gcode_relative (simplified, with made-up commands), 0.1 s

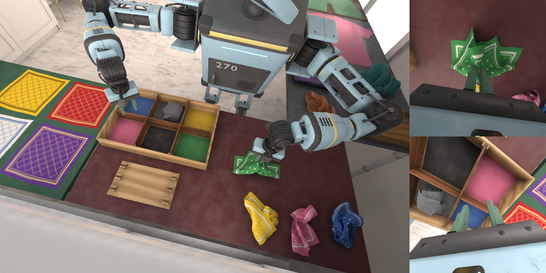R 358 -411 153, 1 0 -100, 70 -72 1, 40. L 419 172 97, 0 -1 -100, 10 99 -1, 8. Base. Camera 785 -43 793, -51 -4 -86, -22 97 9

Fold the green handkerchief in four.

T2 G91 G1 X-1.5 Y-4.9 Z8.8 A0.0 B-0.1 C-1.7 S4.8
